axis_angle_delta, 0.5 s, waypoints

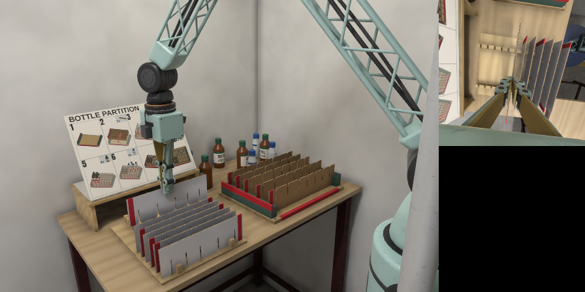R 678 292 174, 1 1 -100, -100 1 -1, 1. Camera -198 757 620, 75 -58 -31, -62 -78 -4

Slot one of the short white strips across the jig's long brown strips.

position: -0.6 -4.9 4.6; rotation: -0.04 0.03 1.00 13.0; gripper: 0.0
